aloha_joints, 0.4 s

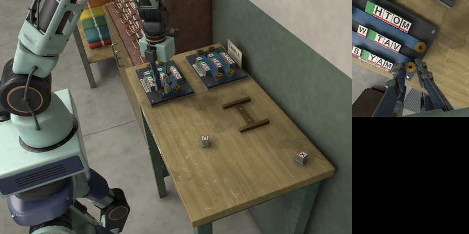R joints 5 35 39 120 -36 37 -162, 390 197 921, -1 1 -100, 66 -75 -1, 24. Torso joints 408. Base. Camera 182 -706 1622, 19 71 -68, 94 -34 -9
[0.083, 0.608, 0.688, 2.102, -0.624, 0.648, -2.827, 0.17, 0.408, 0.000, 0.000, 0.000]

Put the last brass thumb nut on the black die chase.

[0.075, 0.619, 0.675, 2.105, -0.637, 0.634, -2.817, 0.10, 0.408, 0.000, 0.000, 0.000]
